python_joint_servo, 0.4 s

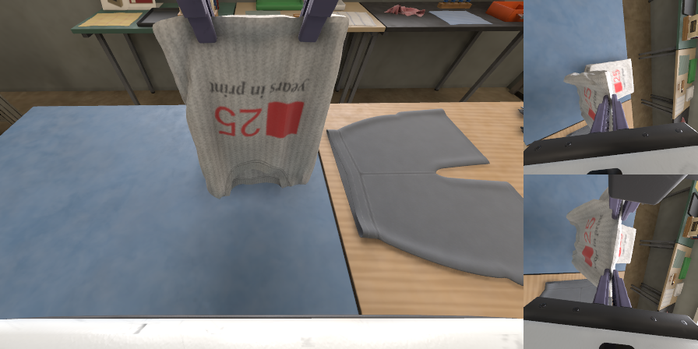R joints 148 26 -106 103 -67 78 161, 453 -62 395, 53 7 -85, 85 2 53, 7. L joints 126 26 -79 104 97 -100 -11, 450 71 395, 53 -3 -85, 85 1 53, 7. Torso joints 323. Base. Head 0 53. Camera 145 0 484, 61 0 -80, 0 -100 0
right.servo_j([2.582, 0.453, -1.842, 1.801, -1.161, 1.355, 2.815])
right.gripper.move(0.007)
left.servo_j([2.200, 0.462, -1.376, 1.809, 1.695, -1.748, -0.190])
left.gripper.move(0.007)
torso.move(0.323)
base.move(0.000, 0.000, 0.000)
head.move(-0.001, 0.920)

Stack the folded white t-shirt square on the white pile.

right.servo_j([2.537, 0.440, -1.869, 1.828, -1.212, 1.304, 2.832])
right.gripper.move(0.008)
left.servo_j([2.148, 0.491, -1.400, 1.862, 1.646, -1.708, -0.165])
